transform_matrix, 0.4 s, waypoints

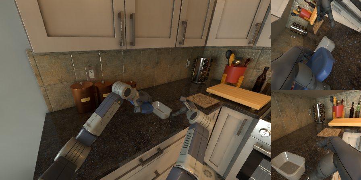R 748 -106 119, 60 49 -64, 77 -58 27, 96, tips 15 -12 123, 21 102 125, 4 106 125, -13 107 121, -28 105 102. L 693 113 139, 42 12 -90, -64 74 -20, 95, tips 22 7 124, 21 -105 124, 3 -100 126, -14 -101 121, -28 -95 107. Camera 124 23 506, 89 21 -41, 23 -97 0
right matrix: 0.236 0.767 0.597 0.748 0.649 -0.582 0.490 -0.106 0.723 0.271 -0.635 0.119; gripper: 0.096; thumb: 0.015 -0.012 0.123; index: 0.021 0.102 0.125; middle: 0.004 0.106 0.125; ring: -0.013 0.107 0.121; little: -0.028 0.105 0.102
left matrix: -0.645 -0.638 0.421 0.693 -0.659 0.743 0.115 0.113 -0.387 -0.203 -0.900 0.139; gripper: 0.095; thumb: 0.022 0.007 0.124; index: 0.021 -0.105 0.124; middle: 0.003 -0.100 0.126; ring: -0.014 -0.101 0.121; little: -0.028 -0.095 0.107

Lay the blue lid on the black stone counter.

right matrix: 0.237 0.767 0.597 0.749 0.649 -0.582 0.491 -0.107 0.723 0.271 -0.635 0.118; index: 0.021 0.106 0.124
left matrix: -0.709 -0.663 0.241 0.714 -0.650 0.747 0.142 0.109 -0.274 -0.056 -0.960 0.074; gripper: 0.079; thumb: 0.021 -0.008 0.126; index: 0.021 -0.090 0.127; middle: 0.003 -0.094 0.126; ring: -0.014 -0.100 0.121; little: -0.028 -0.096 0.107
